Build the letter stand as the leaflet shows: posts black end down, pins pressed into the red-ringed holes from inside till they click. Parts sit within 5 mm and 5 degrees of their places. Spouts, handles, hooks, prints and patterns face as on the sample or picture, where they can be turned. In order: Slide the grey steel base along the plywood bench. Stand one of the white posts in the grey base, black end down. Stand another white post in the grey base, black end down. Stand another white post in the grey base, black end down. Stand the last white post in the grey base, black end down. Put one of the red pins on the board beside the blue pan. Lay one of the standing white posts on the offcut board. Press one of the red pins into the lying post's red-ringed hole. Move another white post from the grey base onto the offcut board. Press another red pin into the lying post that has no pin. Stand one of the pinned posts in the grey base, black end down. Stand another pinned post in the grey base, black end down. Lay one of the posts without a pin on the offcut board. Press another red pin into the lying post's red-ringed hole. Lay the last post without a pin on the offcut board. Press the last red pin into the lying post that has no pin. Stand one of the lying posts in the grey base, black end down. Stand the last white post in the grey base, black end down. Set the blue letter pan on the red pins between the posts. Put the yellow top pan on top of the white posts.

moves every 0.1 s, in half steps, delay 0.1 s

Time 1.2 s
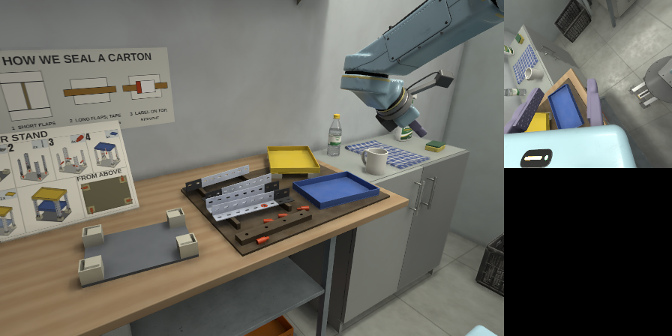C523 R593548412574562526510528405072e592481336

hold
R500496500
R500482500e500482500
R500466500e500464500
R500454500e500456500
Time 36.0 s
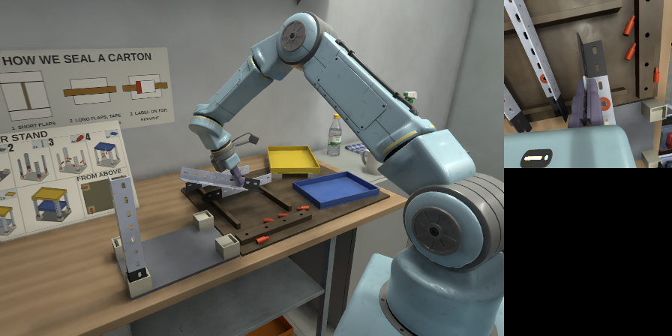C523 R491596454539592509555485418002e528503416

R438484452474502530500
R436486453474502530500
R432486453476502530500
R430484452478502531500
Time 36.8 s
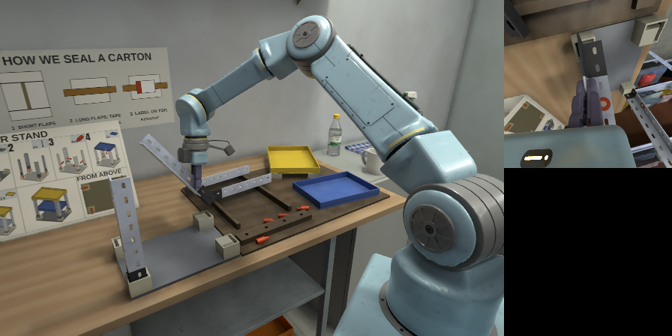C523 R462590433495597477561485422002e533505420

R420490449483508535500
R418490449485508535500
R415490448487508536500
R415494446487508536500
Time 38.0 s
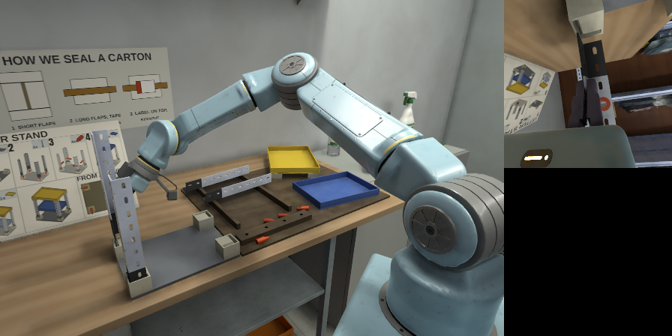C523 R421591407441571462555501416002e526523426

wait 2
R500504500
R502510502
R502518502
R502522502
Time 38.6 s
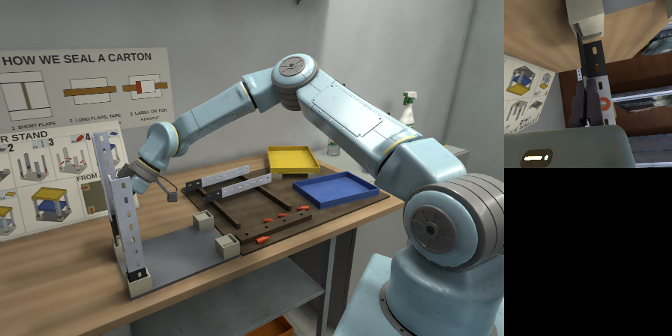C523 R421592407441571462555501416002e526524426

R500528500
R500534500
R500550500
R500558498
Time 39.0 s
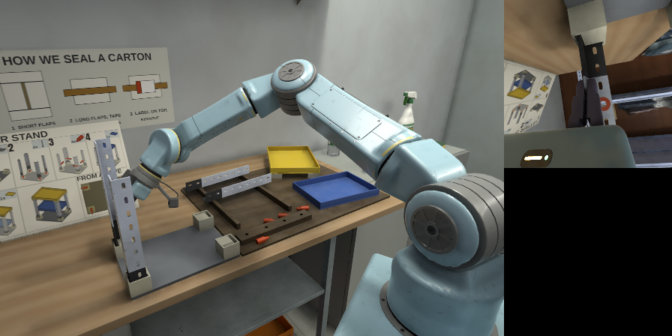C523 R421597407440570462555502416002e525528428

R500552498
R500540498
R500530498503500493500
R500522498
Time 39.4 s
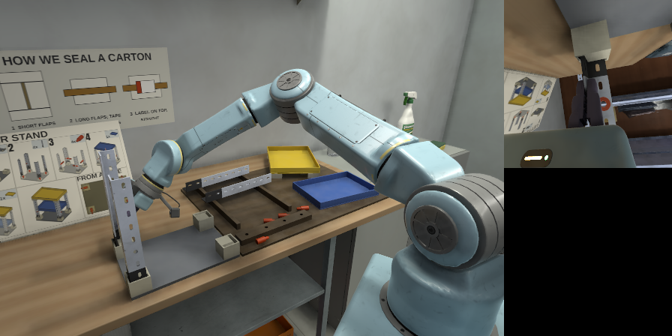C523 R421602407439570462555502416002e525532429

R500512500501500496500
R500506500
R500504500
hold
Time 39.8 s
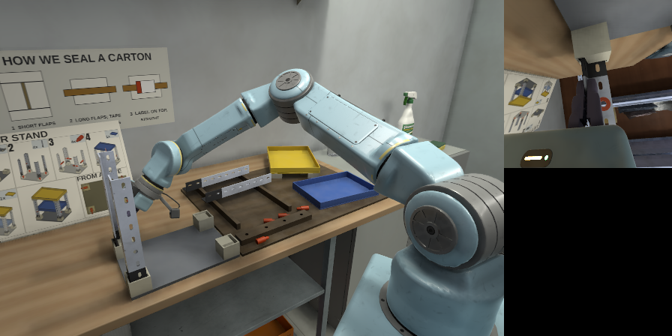C523 R421603407440570462555502416002e525531429

hold
R500500500500500500500
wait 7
R500500500500500500512
hold
hold
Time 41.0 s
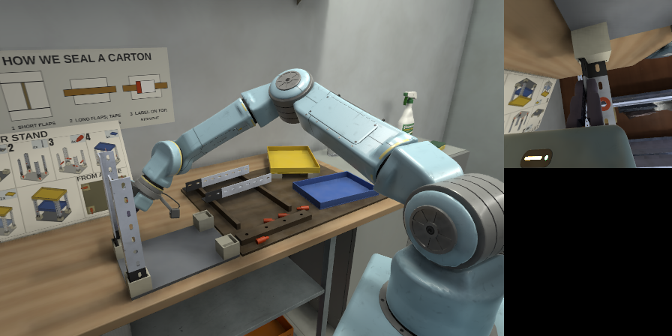C523 R421603407440570462555502416009e525531429

hold
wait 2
R502502500
R506502499502500498500
R517494504
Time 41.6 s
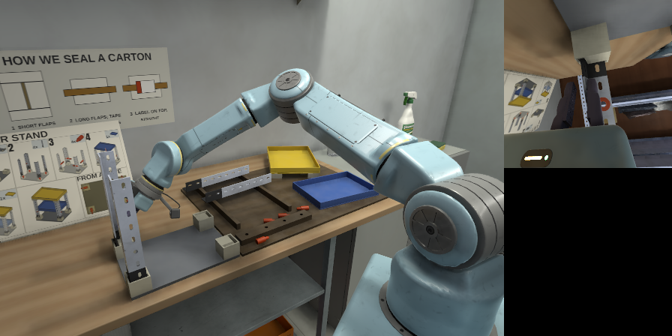C523 R422603407440570462555502416018e525531429

R525486508500500498500
R535484519495504495500
R536484523493510491500
R530490522488516488500
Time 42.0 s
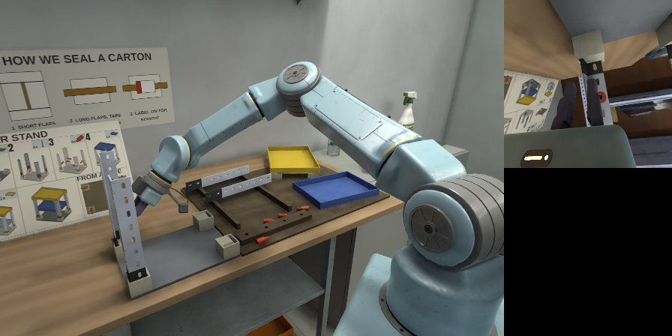C523 R429599411442572463551497414018e531526430

R519498521486522484500
R513504520483526482500
R511506519481528481500
R509508521481528481500
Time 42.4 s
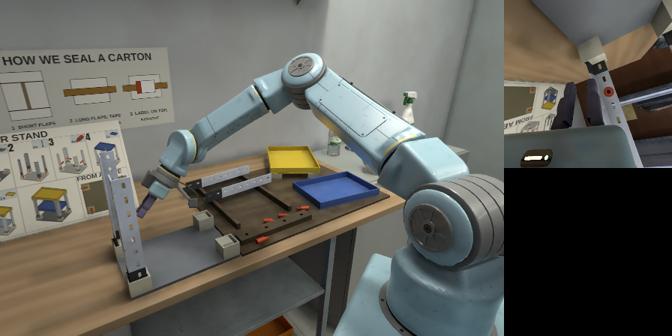C523 R432600414444574464536483408018e532523430

R509508521483528482500
R513508522483528482500
R512506525481528483500
R512504527482528485500
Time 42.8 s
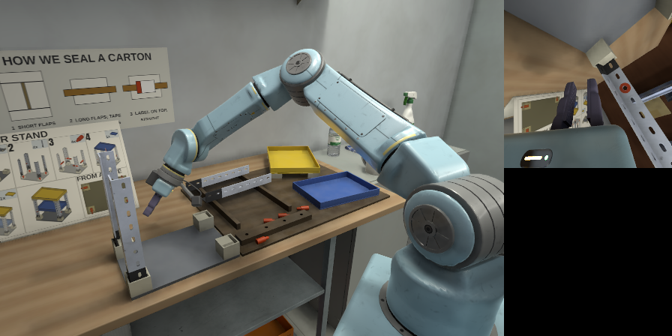C523 R435601420447577465509465407018e531521428

R512504529483530482500
R514504528483530482500
R512504529482530485500
R515504532482532487500
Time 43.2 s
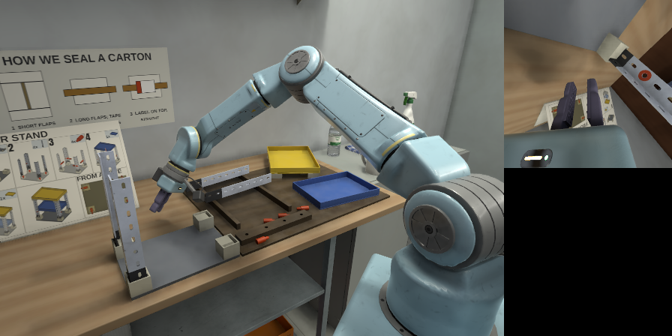C523 R437602425448579467487454412018e531519427

R515504534482532487500
R515502536484530486500
R514502538484530486500
R514502538482532487500
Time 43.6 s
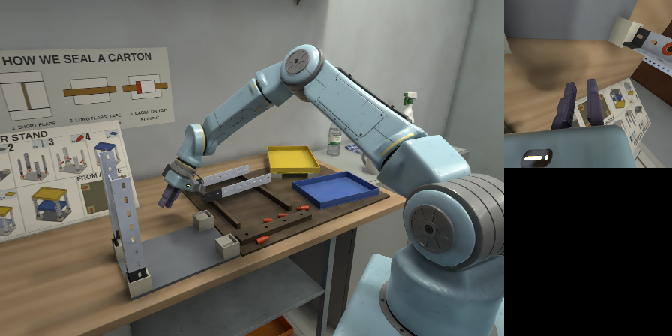C523 R441603433449580468462446425018e531519427

R516500540482532488500
R518498542482532488500
R519498544482532488500
R517500544482532490500
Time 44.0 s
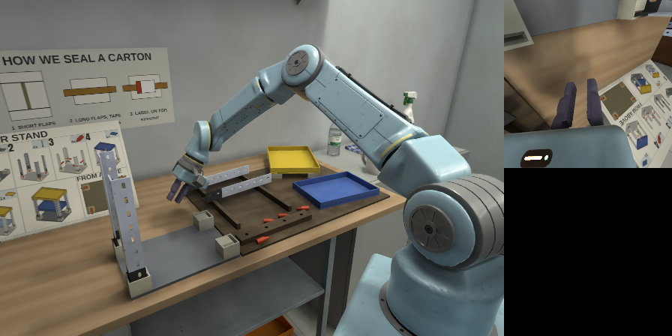C523 R444603442448580470441441445018e532519428

R517498546480532491500
R519498548480532491500
R519496548480532491500
R521496549480532491500
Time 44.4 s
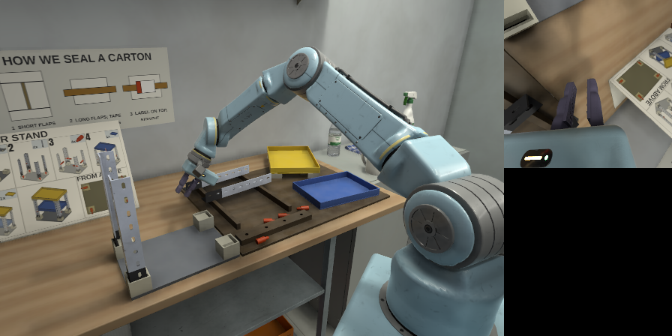C523 R448602452447580471426440470018e533520429

R522496551481532493500
R522496551481532493500
R522494553479532493500
R522494551479532495500
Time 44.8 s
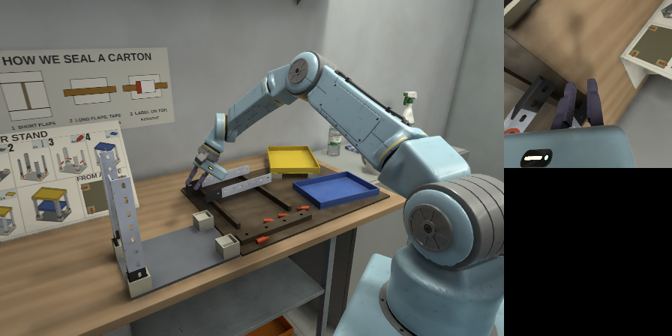C523 R453601463445579472419442498018e535522430

R524494553479532495500
R524492551479530495500
R522492551477530497500
R524492551477530497500
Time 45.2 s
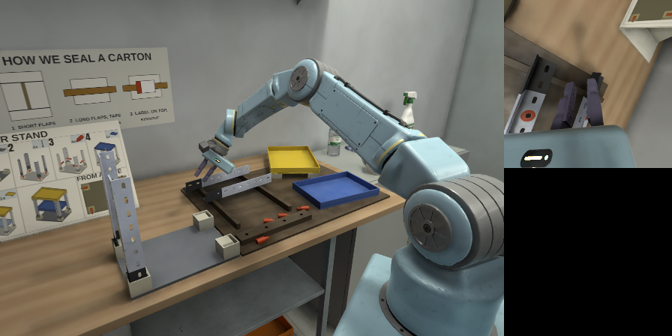C523 R458599476440576473420448531018e537527433

R526492553477532497500
R524490551477530497500
R526490551476530500500
R525496547476528500500
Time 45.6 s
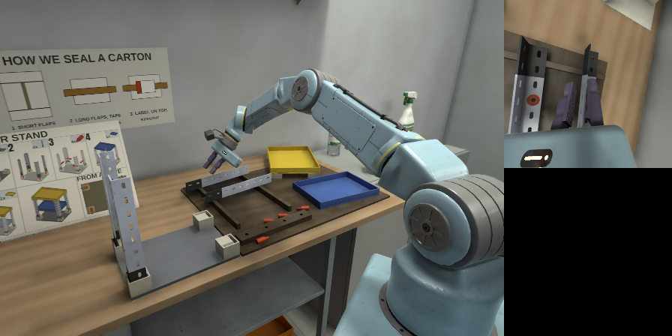C523 R463597486436573474428456554018e538531435

R525498545478526499500
R520510538480522501500
R514518526486516500500
R508522515492508501500
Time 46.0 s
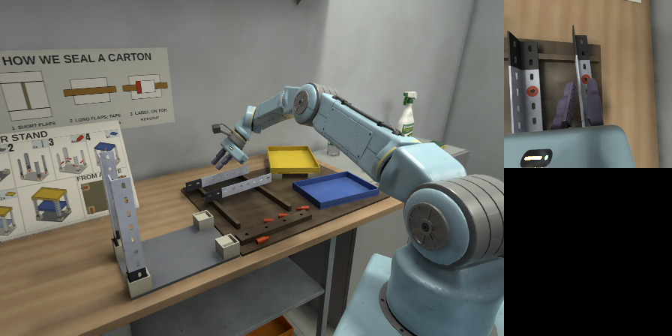C523 R468598495432569475440466572018e540539438

R501520506496504501500
R500514502
hold
hold
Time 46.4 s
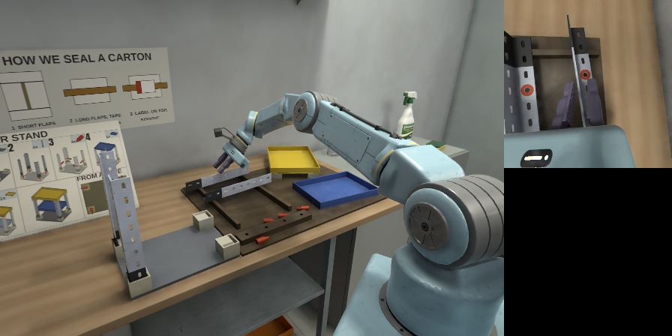C523 R469602496431568475442468575018e540544440

hold
R500508500500500500506
R502518500
R502532498
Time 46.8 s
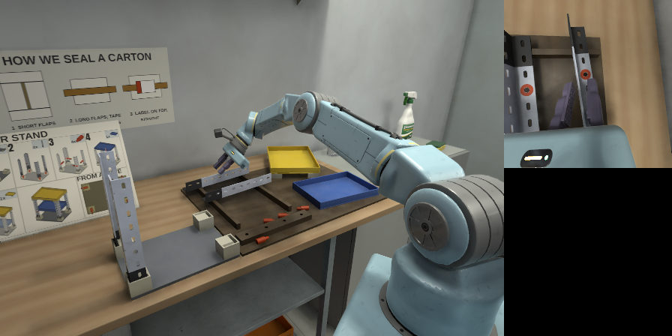C523 R469603496431568475442468575024e540544440

R503536495502500502500
R503530495
R504516497
R502508498
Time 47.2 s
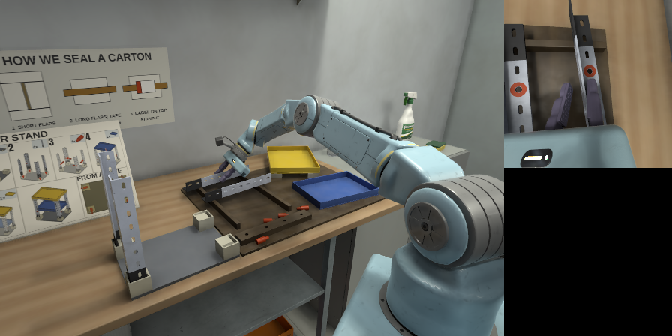C523 R470610495430568476442467574024e541546440

hold
hold
hold
R500500502498500500476
hold
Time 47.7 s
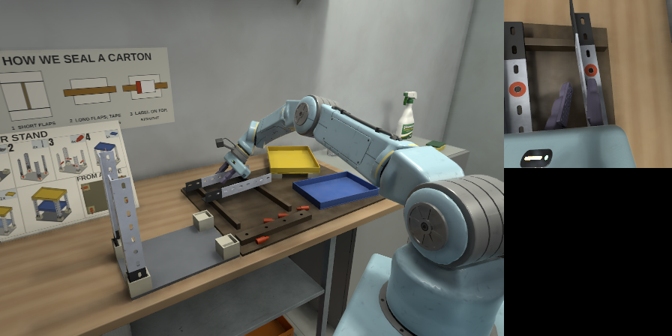C523 R470610495430568476442467574024e541546440

R500500500
hold
hold
hold
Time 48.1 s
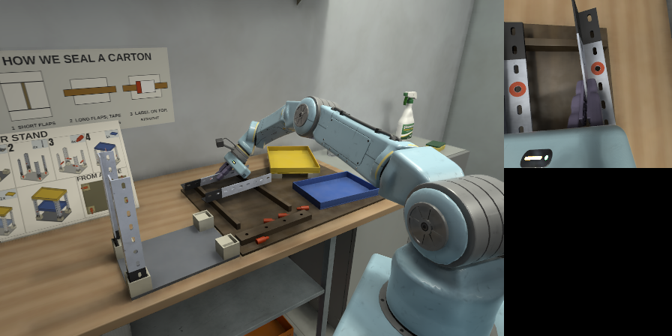C523 R470610495430567475442468575002e541547440

hold
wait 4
R502498500
hold
hold
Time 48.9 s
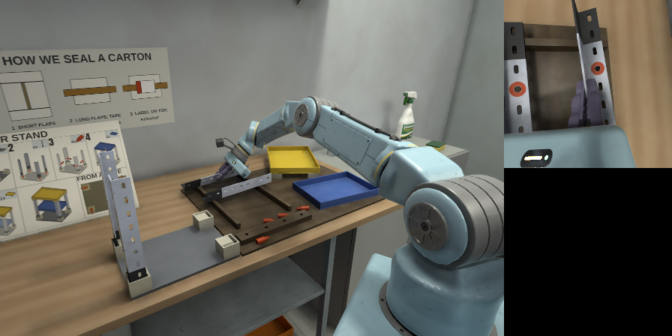C523 R470610495430567475442468575002e541547440

R500498502
R500496502
R500490500
R499478496502498500500
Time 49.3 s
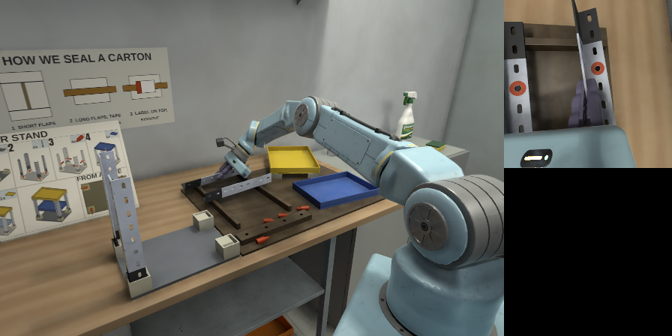C523 R470609495430567475442468575002e541546440

R498464488506498501500
R499454478510496502500
R496452462517492504500
R494460446525488504500e526410482
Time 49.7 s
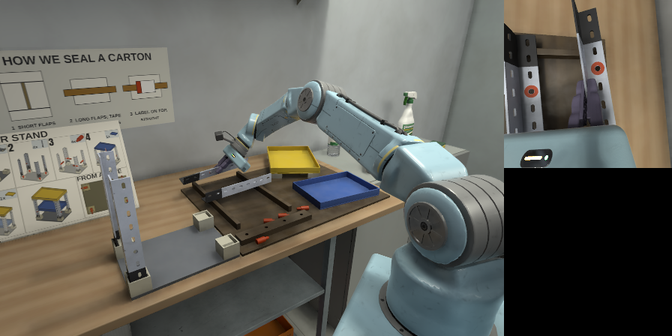C523 R469601490430568478440461570002e544533438

R493468440529486504500e531416479
R495472442533484503500
R494474448535484503500
R495476452535486501500
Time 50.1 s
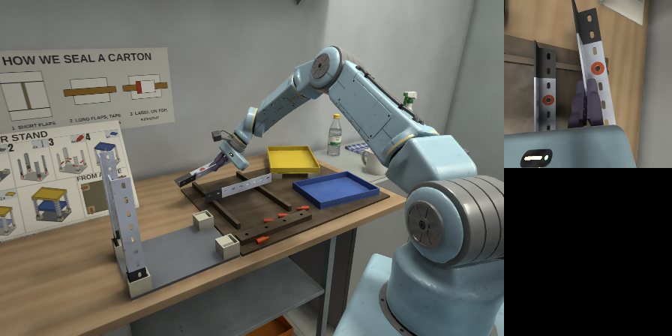C523 R468595479430570486435446553002e549519435

R498478458534486499500
R496476460536486499500
R499478466536488499500
R499478468534488497500
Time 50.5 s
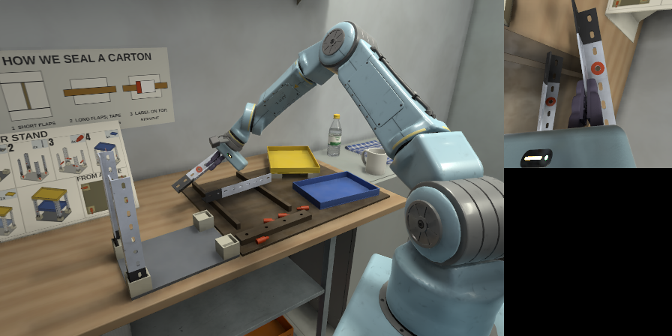C523 R467590470432573499430435530002e553507429

R499480468534488495500
R497480468536488495500
R500480470535490493500
R502478471535490491500
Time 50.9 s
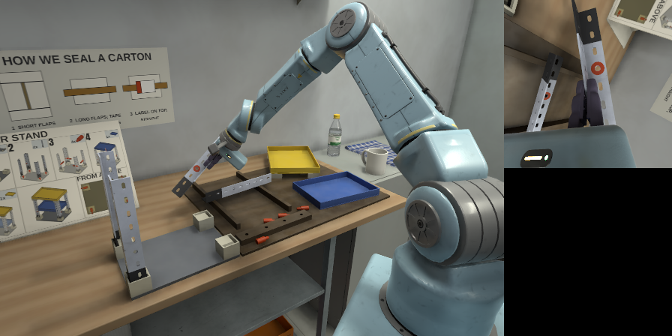C523 R467586462434574514425433503002e554497422

R502478469535490489500
R502480469534490487500
R502482471532490487500
R502482471534490485500
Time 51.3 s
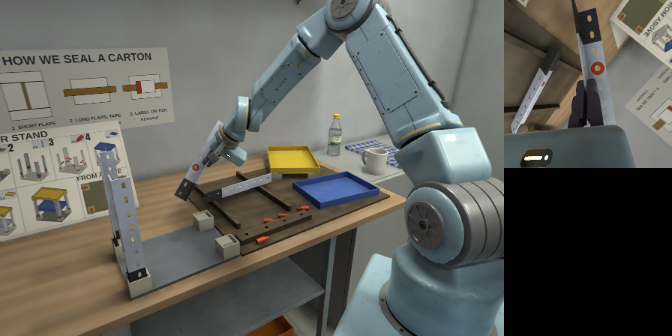C523 R467581456440574529420443480002e550488412

R502482471532490483500
R501480467532490481500
R503482467532490481500
R505482467529490480500
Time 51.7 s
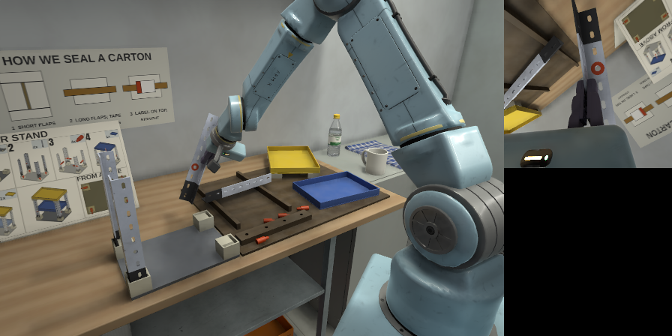C523 R468578450446574541416459464002e543482401

R505484465527490478500
R505484463527490478500e458480421
R504488461525490478500e465486428
R506492461523490476500e463490429
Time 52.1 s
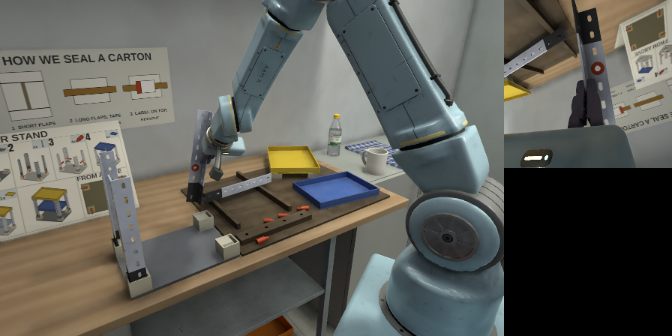C523 R469575442454572552415482451002e533476384

R505500465519490479500e467496440
R504508473514492484500e472502460
R504514485509496491500e481506483
R499514492
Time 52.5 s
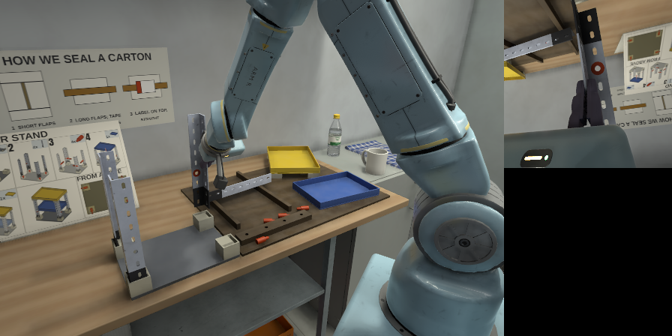C523 R470575436461571559417500444002e527475371

R500510498
hold
hold
R500498498
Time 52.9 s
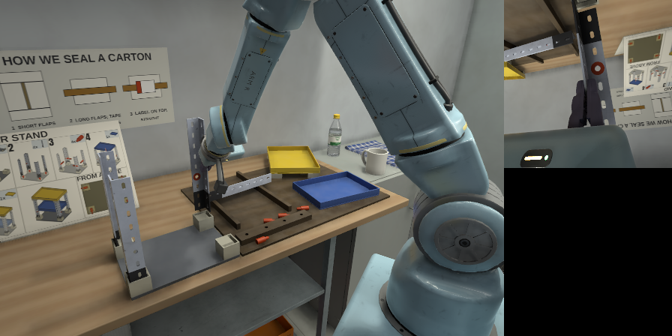C523 R470577435461571559417501444002e525476372

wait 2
R500502500
R500508500
R500514500
R500518498500500502500
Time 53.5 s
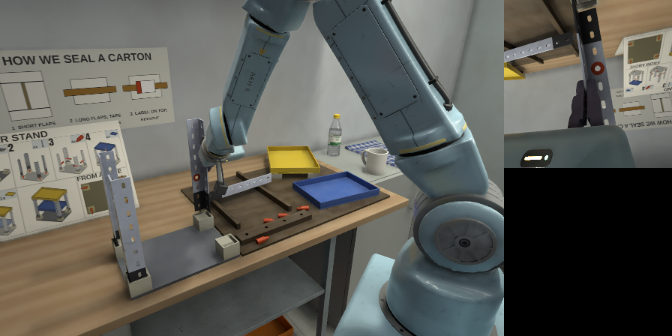C523 R470579435461571559417501444002e524477373

R500520498
R500520500
R500520500
R498518502
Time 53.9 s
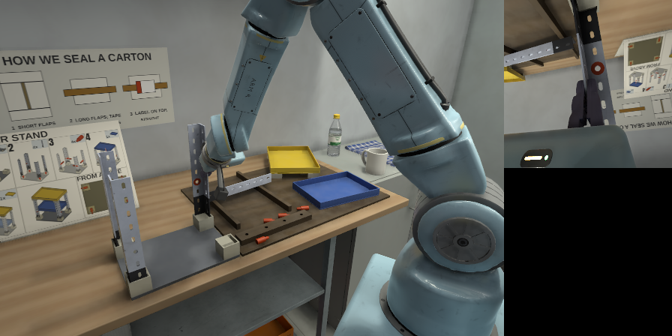C523 R470581435460570559417500444002e524478375

hold
R496516503
R496516503
hold
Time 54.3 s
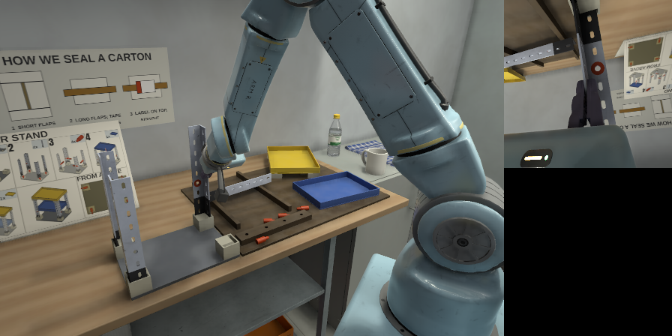C523 R470582435460570560417501444002e524478375

hold
R496520503498500498500
R496528503
R497540505
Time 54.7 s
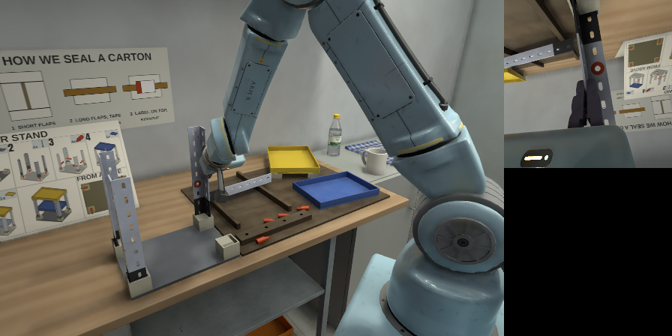C523 R470583435460570560417501444002e523479376

R499548504496500499500
R499544504
R498534502
R498526502
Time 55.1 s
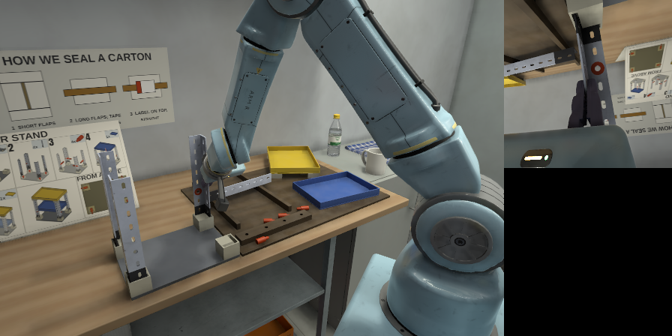C523 R470588435460570559417500444002e521482379

R498518502
R498512502
R498504502500500498500
R498502502
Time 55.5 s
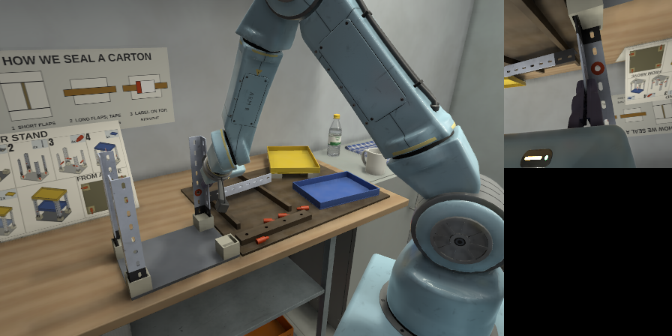C523 R470589435460570559417500444002e521482380

hold
hold
R500500500
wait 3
R498500500500500500512
hold
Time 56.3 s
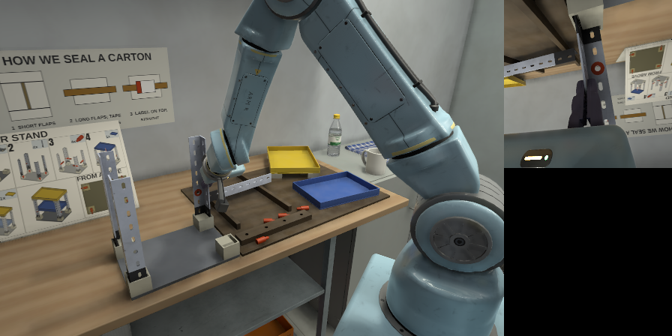C523 R470589435461570559417501444002e520482379

hold
hold
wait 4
R500502500
hold
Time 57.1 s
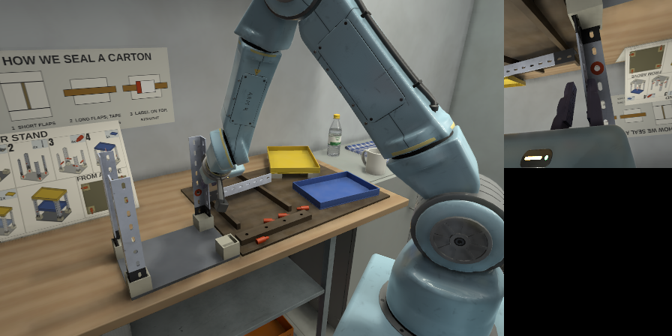C523 R469589435461570559417501444018e520482379

hold
hold
R500502498
R501500496
R504494485
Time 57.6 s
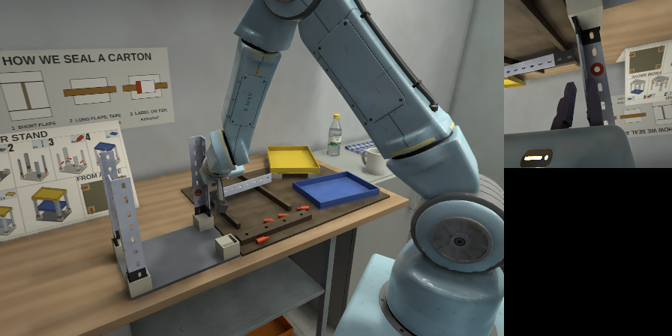C523 R469589435461570559417501444018e520482379

R511486476498502500500
R518482469494504501500
R520482471488506504500
R522488483481508507500
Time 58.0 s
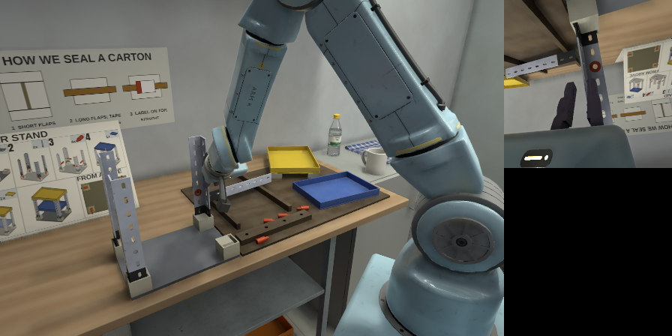C523 R473586428461573557416497446018e524478375

R518496497475512510500
R517504508471514510500
R514506514469516511500
R515506520469516511500
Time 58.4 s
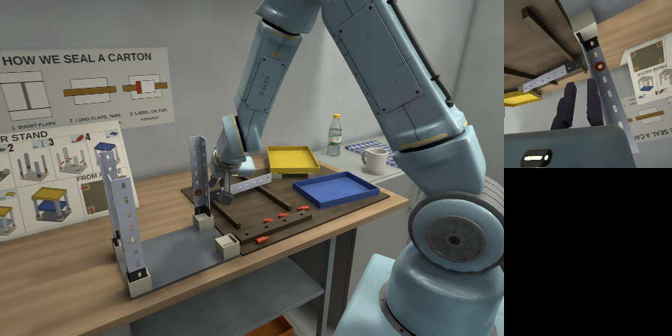C523 R476586429461579547412483456018e530476379

R516506524467516511500
R516506526467516511500
R517506530467516509500
R517508532467514507500
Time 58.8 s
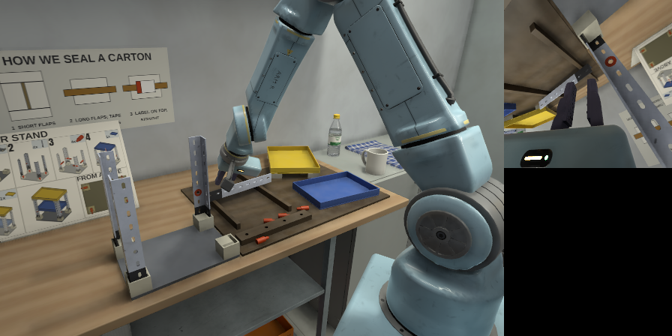C523 R480587435459586530409465476018e539477391

R517508532467514507500
R517508536469516507500
R518508538469516507500
R516508538466516505500
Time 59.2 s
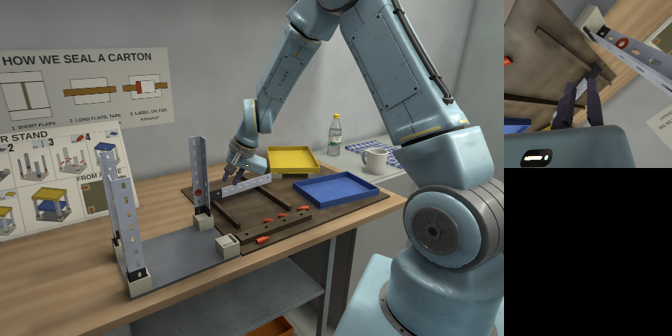C523 R484589442458589515409458493018e543480398

R518508540466516505500
R516508542468516505500
R519508544466518503500
R517508544468518503500
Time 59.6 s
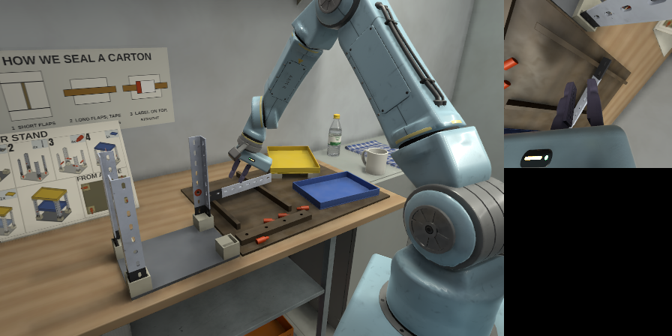C523 R487590451455589498411456516018e545485407

R515508544468518503500
R517508544468518501500
R517508544468518501500
R512508543470518500500
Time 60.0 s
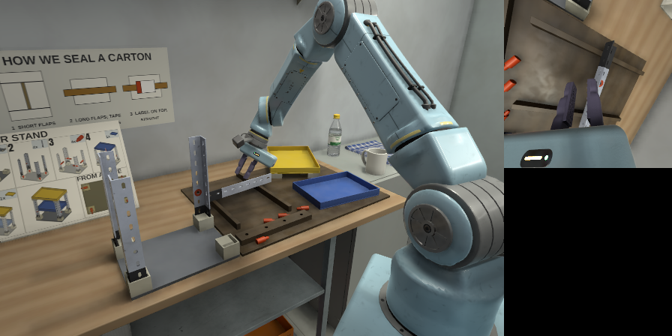C523 R491592460453587482416462538018e545493416

R515508544469520498500
R512508543469520498500
R512508541469520498500
R510508541469522498500
